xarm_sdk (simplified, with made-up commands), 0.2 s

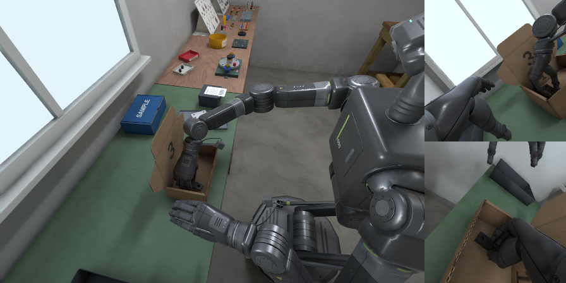R 570 121 820, 0 0 -100, 11 99 0, 20, tips 15 28 124, 21 63 126, 4 63 125, -13 61 122, -28 60 109. L 492 289 949, 57 -11 -81, -80 14 -58, 96, tips 15 12 123, 21 -106 124, 4 -106 125, -13 -107 122, -28 -103 103. Base. Camera 389 470 1489, 17 -64 -74, -97 -26 0
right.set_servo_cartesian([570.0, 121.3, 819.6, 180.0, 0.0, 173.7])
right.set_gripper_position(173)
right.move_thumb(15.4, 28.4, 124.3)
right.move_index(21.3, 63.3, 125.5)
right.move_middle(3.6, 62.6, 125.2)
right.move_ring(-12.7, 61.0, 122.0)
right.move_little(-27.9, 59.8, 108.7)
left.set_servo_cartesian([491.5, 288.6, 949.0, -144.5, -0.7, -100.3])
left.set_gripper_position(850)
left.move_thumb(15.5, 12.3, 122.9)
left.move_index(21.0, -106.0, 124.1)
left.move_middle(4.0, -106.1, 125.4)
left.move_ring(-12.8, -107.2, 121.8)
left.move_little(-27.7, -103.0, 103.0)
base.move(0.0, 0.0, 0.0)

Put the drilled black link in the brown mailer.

right.set_servo_cartesian([570.0, 121.3, 820.6, 180.0, 0.0, 173.7])
right.set_gripper_position(43)
right.move_thumb(13.4, 41.4, 121.3)
right.move_index(20.3, 55.3, 123.5)
right.move_middle(4.6, 59.6, 124.2)
right.move_ring(-12.7, 58.0, 121.0)
right.move_little(-27.8, 59.7, 108.7)
left.set_servo_cartesian([491.6, 288.4, 949.0, -144.5, -0.7, -100.3])
left.move_thumb(15.4, 12.5, 123.4)
left.move_index(21.5, -105.3, 124.8)
left.move_middle(3.9, -106.3, 125.4)
left.move_ring(-12.9, -107.3, 121.8)
left.move_little(-27.9, -104.2, 101.9)
base.move(0.0, 0.2, 0.0)
